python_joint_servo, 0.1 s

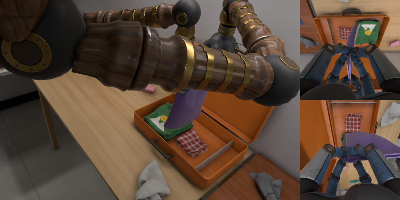R joints 49 75 -80 85 77 -100 -81, 749 -347 368, -6 2 -100, -42 91 5, 8, tips 0 -13 177, 10 -3 173, -4 14 176, -14 -1 176. L joints -11 64 -66 86 51 -105 18, 592 -287 370, 16 -6 -99, -41 91 -12, 3, tips 0 11 175, 15 0 177, 6 -12 175, -12 0 175. Torso joints 501. Base. Camera -97 -526 850, 70 37 -61, 52 -85 8
right.servo_j([0.857, 1.304, -1.397, 1.481, 1.337, -1.749, -1.412])
right.gripper.move(0.008)
right.move_thumb(0.000, -0.013, 0.177)
right.move_index(0.010, -0.003, 0.173)
right.move_middle(-0.004, 0.014, 0.176)
right.move_ring(-0.014, -0.001, 0.176)
left.servo_j([-0.192, 1.115, -1.158, 1.493, 0.886, -1.826, 0.309])
left.gripper.move(0.003)
left.move_thumb(0.000, 0.011, 0.175)
left.move_index(0.015, 0.000, 0.177)
left.move_middle(0.006, -0.012, 0.175)
left.move_ring(-0.012, 0.000, 0.175)
torso.move(0.501)
base.move(0.000, 0.000, 0.000)

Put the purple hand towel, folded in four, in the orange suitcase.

right.servo_j([0.856, 1.307, -1.395, 1.482, 1.341, -1.752, -1.409])
right.gripper.move(0.000)
right.move_thumb(0.000, 0.005, 0.164)
right.move_index(-0.009, 0.000, 0.159)
right.move_middle(0.000, -0.014, 0.157)
right.move_ring(0.014, 0.000, 0.157)
left.servo_j([-0.192, 1.119, -1.155, 1.494, 0.888, -1.830, 0.308])
left.gripper.move(0.000)
left.move_thumb(0.000, -0.003, 0.166)
left.move_index(-0.011, 0.001, 0.158)
left.move_middle(0.000, 0.013, 0.158)
left.move_ring(0.013, 0.000, 0.158)
torso.move(0.484)
